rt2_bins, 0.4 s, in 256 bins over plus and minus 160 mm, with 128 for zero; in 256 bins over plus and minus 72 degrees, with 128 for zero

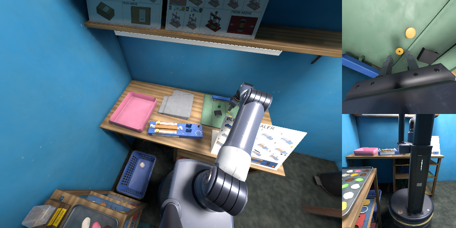R 688 -180 841, 1 0 -100, -79 62 -1, 38. Base. Head 14 56. Camera 11 170 1605, 54 14 -83, 24 -97 0

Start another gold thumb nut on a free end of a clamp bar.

0 128 128 106 128 128 128 167 128 128 128 128 128
